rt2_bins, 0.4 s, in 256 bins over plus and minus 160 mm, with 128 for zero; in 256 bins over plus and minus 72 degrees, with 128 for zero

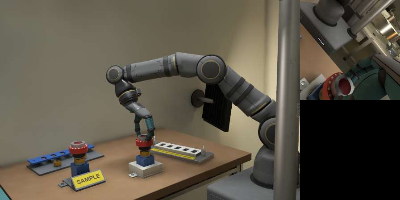R 368 267 126, 0 0 -100, -100 -9 0, 36, tips 13 14 105, 18 63 105, 3 63 105. Base. Camera -455 858 428, 78 -59 -18, -61 -79 -4

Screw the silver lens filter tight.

0 128 128 127 128 128 88 199 130 146 123 127 118 125 129 123 126 128 128 128
